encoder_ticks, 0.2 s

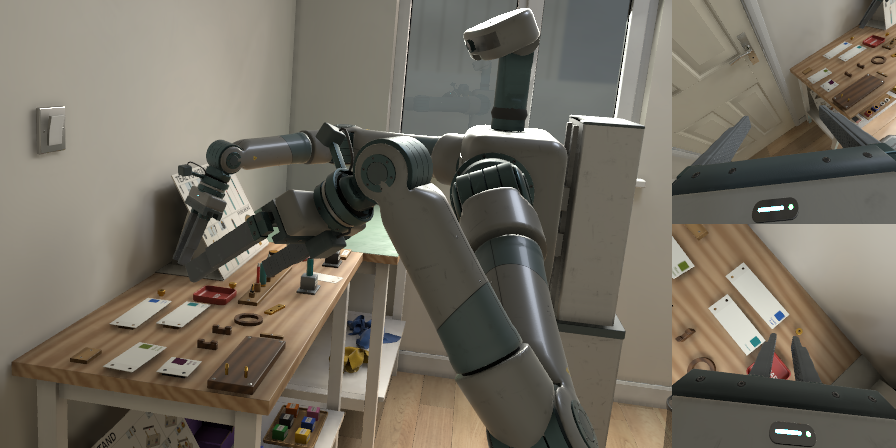R joints 89 36 -94 87 -96 64 11, 753 -160 883, 30 24 -93, 65 -76 2, 28. L joints -22 57 75 132 -83 91 -11, 391 522 1087, 76 -26 -59, -43 -89 -15, 128. Torso joints 642. Base. Camera 113 1365 1349, 18 -96 -22, -98 -19 7
3062,2455,982,3035,958,2775,2178,28,1797,2702,2897,3553,1106,3087,1919,128,642,0,0,2048

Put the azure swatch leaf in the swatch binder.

3035,2360,1014,2906,1049,2785,1900,28,1797,2702,2897,3552,1107,3087,1919,128,642,0,0,2048
